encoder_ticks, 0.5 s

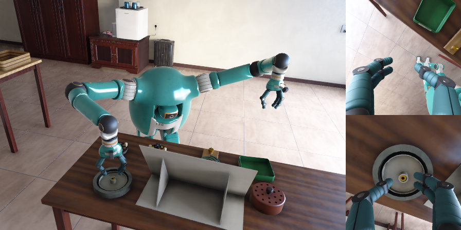R joints 123 84 -94 89 106 -84 -61, 552 -358 890, -2 1 -100, -1 100 1, 43, tips 0 -31 145, 12 30 147, -12 30 147. L joints 151 102 -96 90 -71 114 -69, 444 451 1080, 0 0 -100, 0 -100 0, 45, tips 0 32 145, 12 -30 147, -12 -30 147. Torso joints 363. Base. Camera 1423 -394 1633, -83 28 -47, 29 96 6
3451,3005,979,3062,3259,1087,1355,43,0,-31,145,12,30,147,-12,30,147,3771,3209,961,3070,1245,3343,1263,45,0,32,145,12,-30,147,-12,-30,147,363,0,0,2048

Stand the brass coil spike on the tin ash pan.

3543,2994,991,3230,3292,1055,1551,43,0,-31,145,12,30,147,-12,30,147,3771,3208,961,3069,1245,3343,1262,46,0,32,145,12,-31,147,-12,-31,147,363,0,0,2048
